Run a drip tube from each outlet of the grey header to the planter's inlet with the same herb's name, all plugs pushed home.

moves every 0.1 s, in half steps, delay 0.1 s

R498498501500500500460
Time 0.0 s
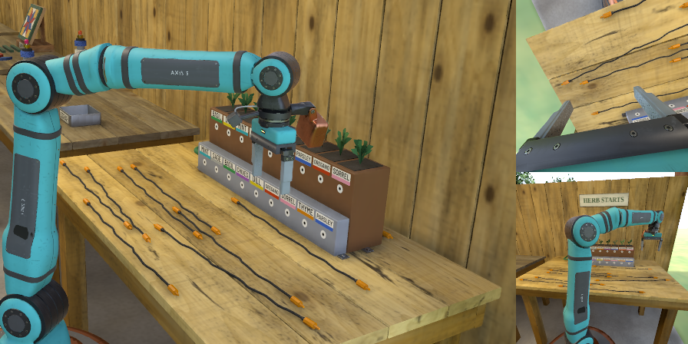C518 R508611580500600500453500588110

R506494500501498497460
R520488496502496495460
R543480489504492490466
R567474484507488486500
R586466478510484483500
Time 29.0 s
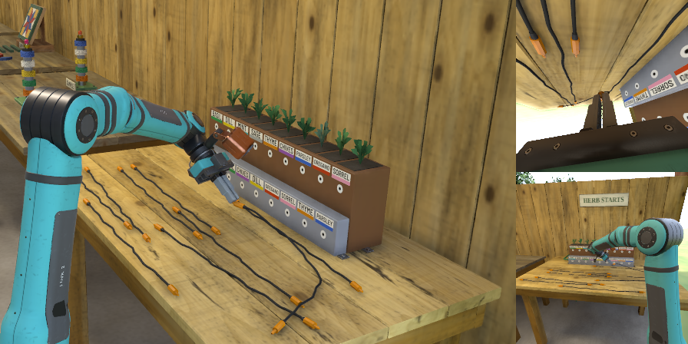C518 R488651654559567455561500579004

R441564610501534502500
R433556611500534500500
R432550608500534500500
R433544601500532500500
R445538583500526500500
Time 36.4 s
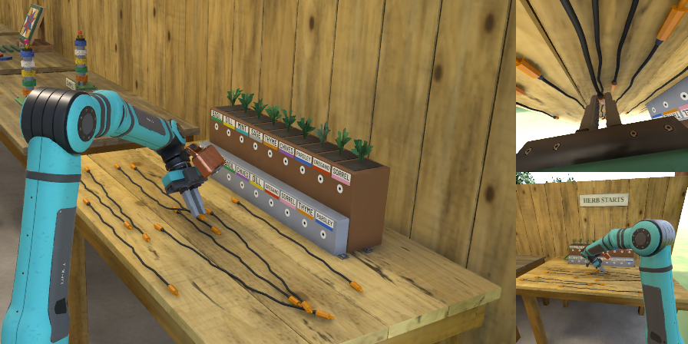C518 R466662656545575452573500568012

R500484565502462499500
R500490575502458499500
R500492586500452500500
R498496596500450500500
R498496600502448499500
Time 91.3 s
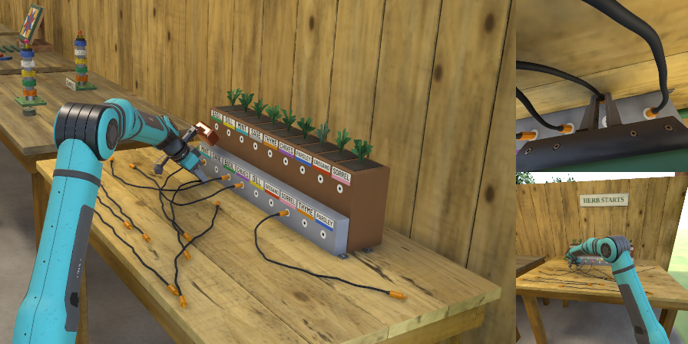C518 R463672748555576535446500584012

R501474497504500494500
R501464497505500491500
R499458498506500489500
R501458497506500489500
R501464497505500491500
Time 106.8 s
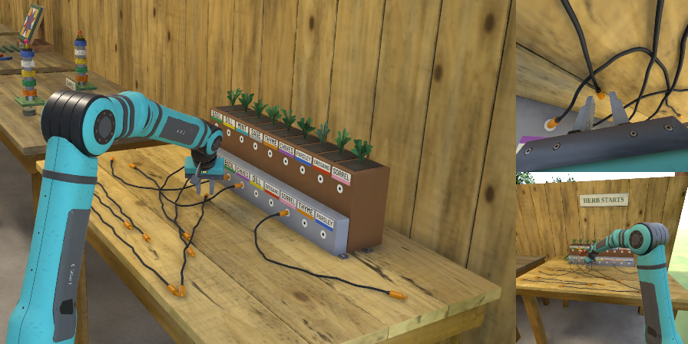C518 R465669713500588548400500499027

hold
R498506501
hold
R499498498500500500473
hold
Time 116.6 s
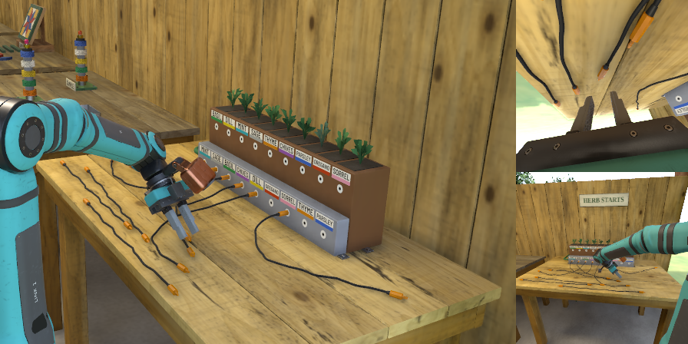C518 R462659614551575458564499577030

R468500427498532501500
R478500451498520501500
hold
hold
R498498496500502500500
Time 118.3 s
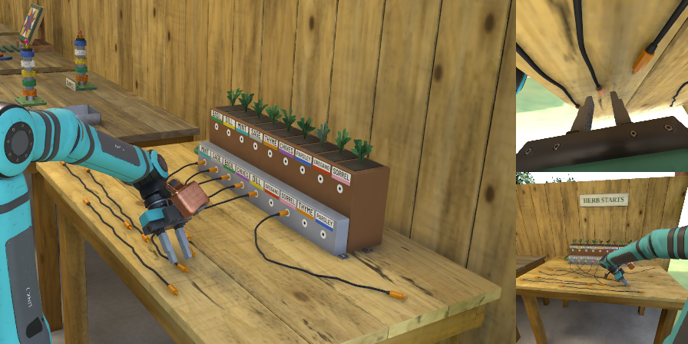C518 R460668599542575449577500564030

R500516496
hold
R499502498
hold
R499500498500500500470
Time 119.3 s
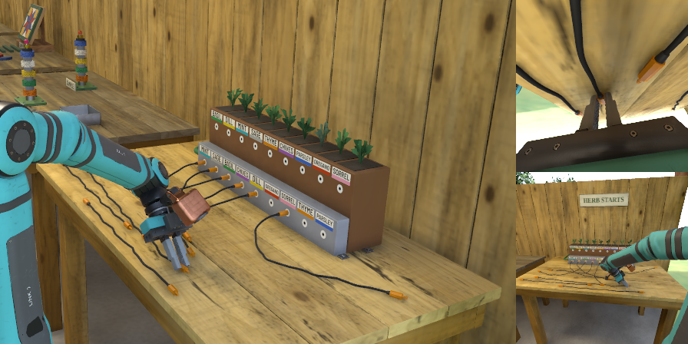C518 R461672598542575449577500564012

R502460525500492500500
R503448555500484500500
R506440584502476499500
R509438607500470500500
R510436619500466500500
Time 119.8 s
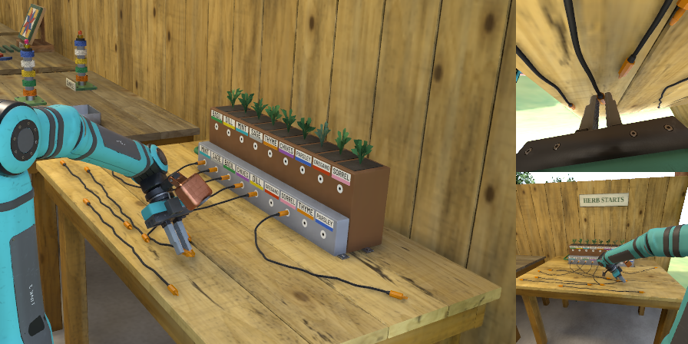C518 R461664607546575453571500570012

R509436624500466500500
R510436625502464499500
R509434624502464499500
R511434623502464499500
R512434625502464499500
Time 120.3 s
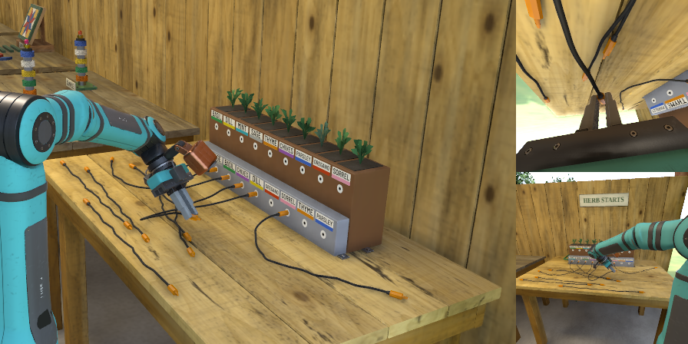C518 R463651632556575465552500585012

R510436625502464499500
R511438627502464499500
R507442629502464499500
R508448631502464499500
R504456632500464500500
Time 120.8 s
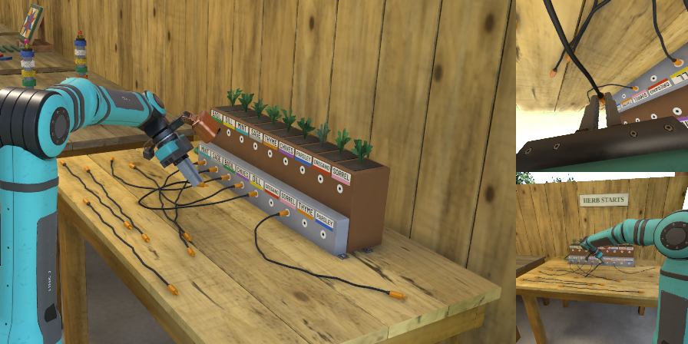C518 R465639658563575480530500595012

R503462635502464499500
R501468636502464499500
R500474638502464499500
R498480639502464499500
R498484639502464499500
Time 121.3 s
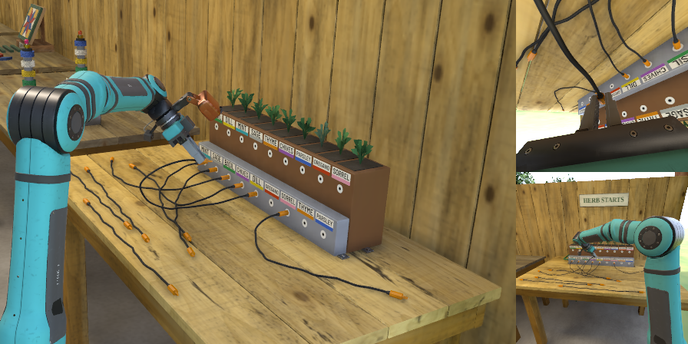C518 R465633685565576496506500600012

R496488640502464499500
R496488638502464499500
R494490640502464499500
R494490640502464499500
R496490640502464499500
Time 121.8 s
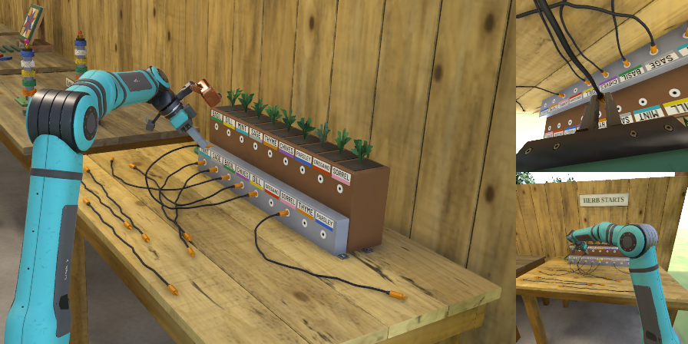C518 R464631714565575512481501598012

R496490640502464499500
R500492632502464499500
R503494618503466501500
R512500599503470501500
R522508582503474501500
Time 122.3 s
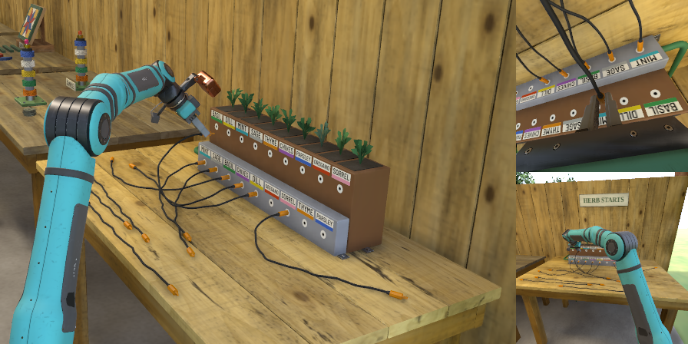C518 R464630741560575527458501591012

R533516564500480500500
R539518549502484499500
R537514532500490500500
R532506521502494499500
R524502512
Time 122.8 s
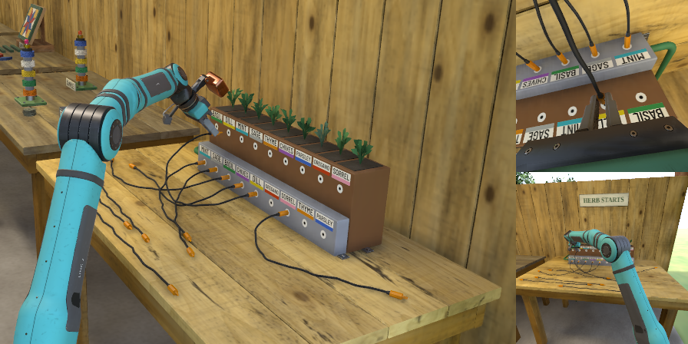C518 R469633752556575534448500585012

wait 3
R499496498
hold
hold
R504496500
R507496501
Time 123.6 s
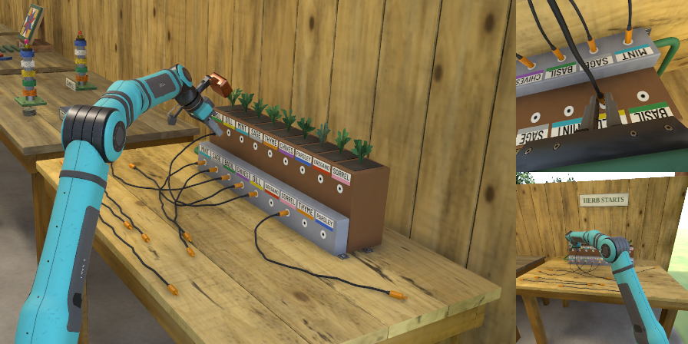C518 R473634754556575535447500585012

R512496504
R513498505
R514498507
R516498507
R516496507502500499500
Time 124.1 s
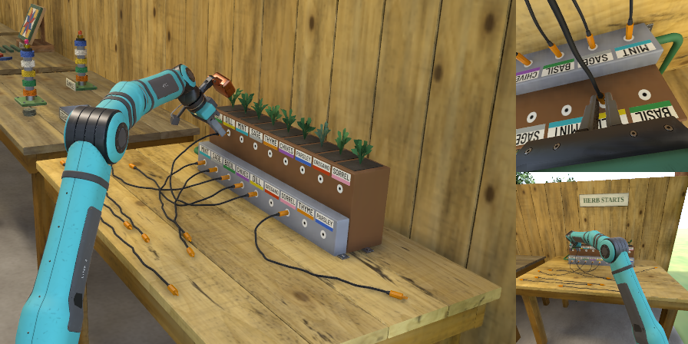C518 R475634756556575535447500585012

R520496507503498497500
R521498509
R523498508504498494500
R526498511
R529498512506500493500
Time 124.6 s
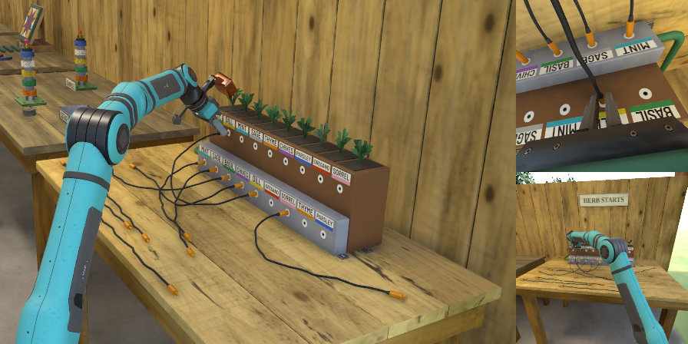C518 R476634756556575535446500584012

hold
R523498510
R505496502501500497500
R494496496500500500500
R491494495501500502500
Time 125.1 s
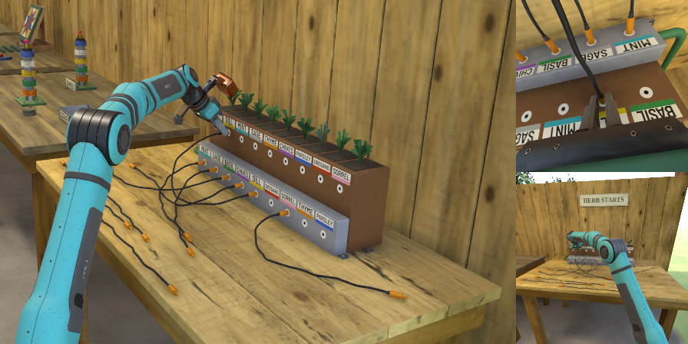C518 R477634757556575535446500584012

hold
hold
hold
R498496494500500500518
hold
hold
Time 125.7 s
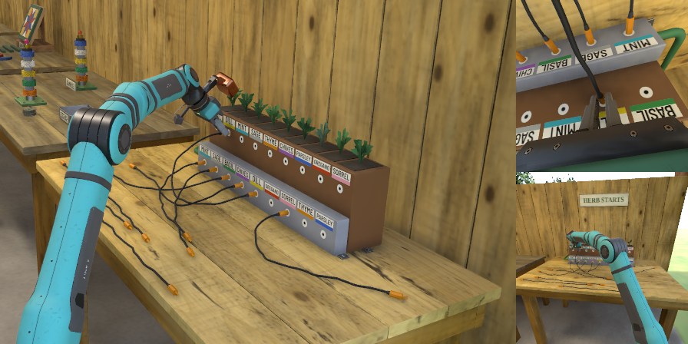C518 R477634757555575535446500584016

hold
R498494496
R492482490
R486468482500502500500
R481464469500506500500
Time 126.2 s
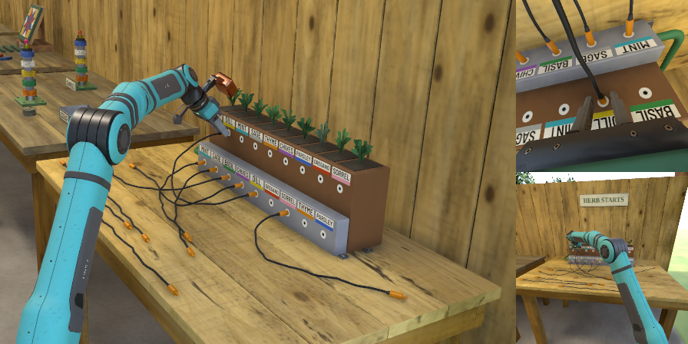C518 R476634757555575535446500584030

R482470456500514500500
R484486429500526500500
R484498403500536500500
R485504379500546500500
R484506366500550500500
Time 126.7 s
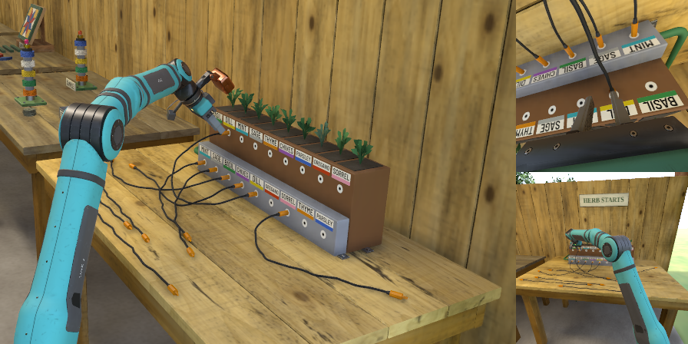C518 R473629747559576529456500590030

R485510362500552500500
R485510362498552501500
R484512360498552501500
R485512362498554501500
R484512360498554501500
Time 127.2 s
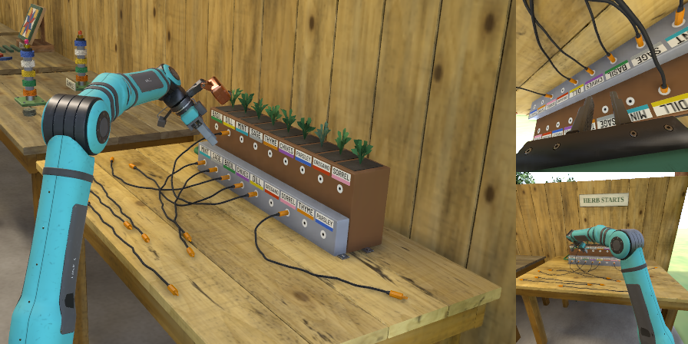C518 R471632720565576508489499599030

R484510360498554501500
R484510360498554501500
R484510360498554501500
R485514362498554501500
R485516362498554501500
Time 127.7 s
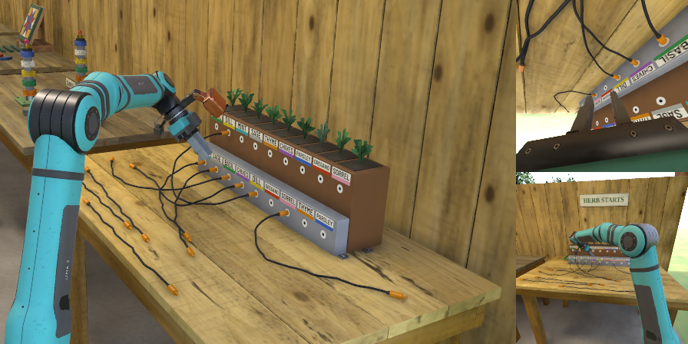C518 R468634693563576484525499597030

R485522363498554501500
R484526366498552501500
R485532368498552501500
R486536370498552501500
R487542372498554501500
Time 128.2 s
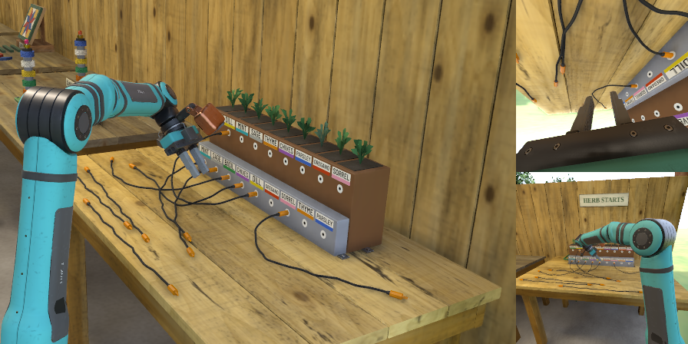C518 R465639666554576463558499582030

R486548374500554500500
R484554377500554500500
R485558379500554500500
R486562385498552501500
R489560392498548501500
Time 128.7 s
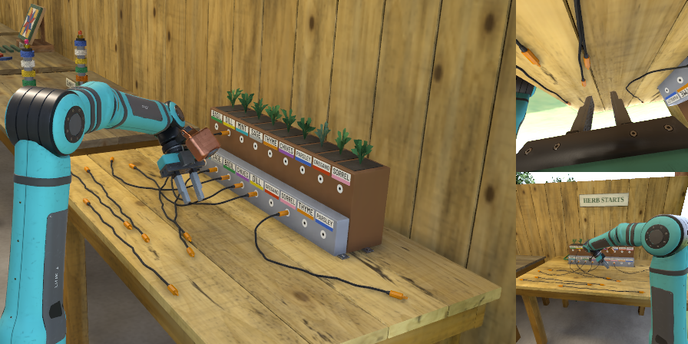C518 R463649642537576446583499556030

R489552414499538503500
R491538437501528502500
R494520464501516502500
R497508482500508500500
hold
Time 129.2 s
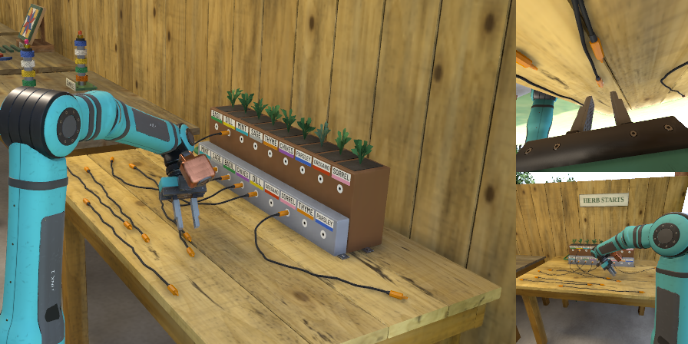C518 R461659626522576439594500534030

hold
hold
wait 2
R503508490
R504520483500498500500
R507536475500496500500
